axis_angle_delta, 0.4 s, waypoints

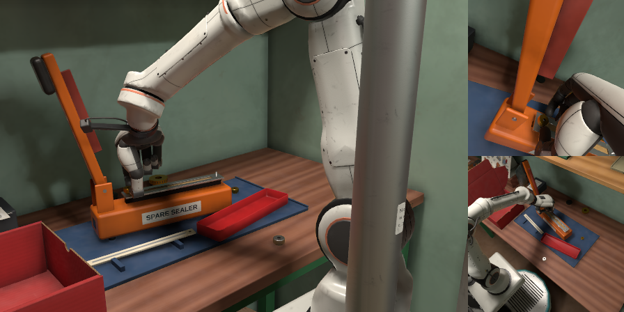R 633 98 99, 3 -1 -100, 94 -33 3, 10, tips 22 44 154, 25 90 156, 9 62 105, -14 57 94, -31 56 85. Camera -309 541 507, 75 -59 -30, -62 -78 -1

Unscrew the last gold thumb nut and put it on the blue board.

position: -0.6 1.3 0.0; rotation: -0.94 0.31 -0.16 0.2; gripper: 1.2; thumb: 0.3 -0.2 0.0; index: 0.0 0.0 0.0; middle: 0.0 0.0 0.0; ring: 0.0 0.0 0.0; little: 0.0 0.0 0.0
